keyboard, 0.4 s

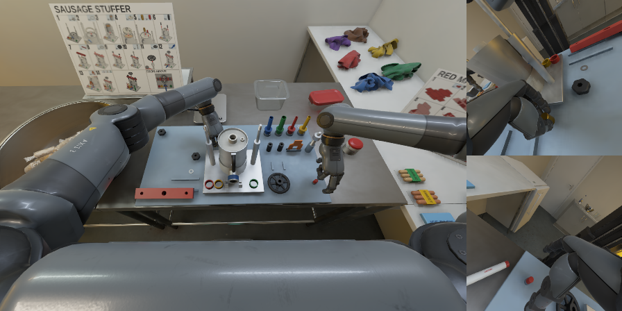R 332 560 260, 0 100 1, 2 1 -100, 96, tips 17 -13 122, 29 105 124, 6 107 125, -13 40 66. L -89 611 447, 0 100 0, -52 0 86, 11, tips 17 -31 123, 24 -58 125, 6 -60 124, -14 -43 56. Base. Head 0 58. Camera 655, 0 85 52, 100 0 0

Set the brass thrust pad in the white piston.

R> x4 thumb 0 10 2 index 0 -6 1 middle 0 -4 0 L> r4 x11 thumb 0 -1 -1 index 0 1 1 middle 0 2 -1
